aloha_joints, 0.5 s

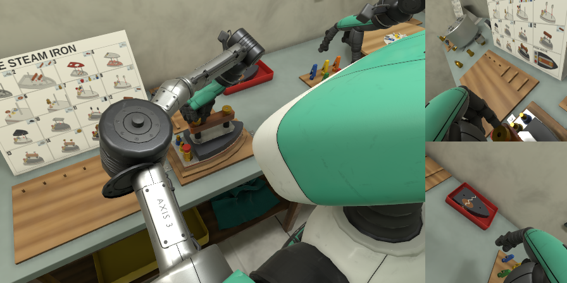R joints 99 112 -57 130 91 -80 32, 381 -419 242, 1 0 -100, 98 -20 1, 96, tips 15 -12 123, 24 106 124, 6 106 125, -10 40 66, -21 39 59. L joints 118 -6 -99 73 82 -116 136, 518 -50 151, 2 5 -100, -42 -90 -5, 11, tips 16 -29 124, 15 -64 125, 7 -44 68, -10 -40 60, -21 -40 54. Torso joints 174. Base. Camera 73 240 655, 53 -40 -75, -63 -78 -2
[2.066, -0.097, -1.725, 1.268, 1.425, -2.018, 2.376, 0.11, 0.016, -0.029, 0.124, 0.015, -0.064, 0.125, 0.007, -0.044, 0.068, -0.010, -0.040, 0.060, -0.021, -0.040, 0.054, 1.724, 1.957, -0.989, 2.270, 1.588, -1.396, 0.558, 1.00, 0.015, -0.012, 0.123, 0.024, 0.106, 0.124, 0.006, 0.106, 0.125, -0.010, 0.040, 0.066, -0.021, 0.039, 0.059, 0.174, 0.000, 0.000, 0.000]

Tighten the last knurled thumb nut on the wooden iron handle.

[2.137, 0.042, -1.771, 1.533, 1.349, -1.794, 2.126, 0.00, 0.015, -0.038, 0.122, 0.016, -0.053, 0.122, 0.007, -0.045, 0.063, -0.010, -0.042, 0.057, -0.021, -0.041, 0.052, 1.719, 1.960, -0.999, 2.276, 1.581, -1.387, 0.562, 1.00, 0.015, -0.013, 0.123, 0.024, 0.106, 0.124, 0.006, 0.107, 0.125, -0.010, 0.040, 0.066, -0.021, 0.039, 0.059, 0.177, 0.000, 0.000, 0.000]
